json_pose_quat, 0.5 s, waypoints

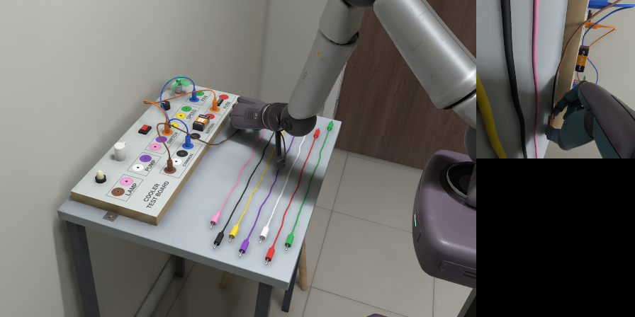R 569 -244 831, 20 -80 -56, 97 24 1, 8, tips 14 30 124, 15 63 126, 7 43 74, -10 40 66, -21 39 60. Base. Camera 288 787 1534, 22 -76 -61, -94 -32 7
{"arm": {"position": [0.569, -0.244, 0.831], "rotation": [0.372, 0.547, 0.693, -0.285], "gripper": 0.008, "thumb": [0.014, 0.030, 0.124], "index": [0.015, 0.063, 0.126], "middle": [0.007, 0.043, 0.074], "ring": [-0.010, 0.040, 0.066], "little": [-0.021, 0.039, 0.060]}, "base": [0.000, 0.000, 0.000]}

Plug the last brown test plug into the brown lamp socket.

{"arm": {"position": [0.568, -0.244, 0.831], "gripper": 0.000, "thumb": [0.015, 0.036, 0.124], "index": [0.016, 0.056, 0.126]}}
